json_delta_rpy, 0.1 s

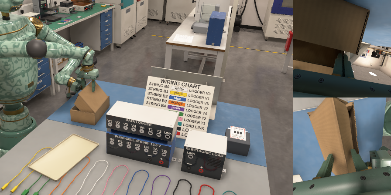R 518 7 157, 1 0 -100, -100 0 -1, 47. L 506 93 101, 96 1 -27, -1 100 -4, 2. Base. Camera 1114 -1379 893, -16 87 -46, 98 21 5

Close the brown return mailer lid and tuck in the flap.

{"right": {"grip": 0.38}, "left": {"grip": 0.00}}
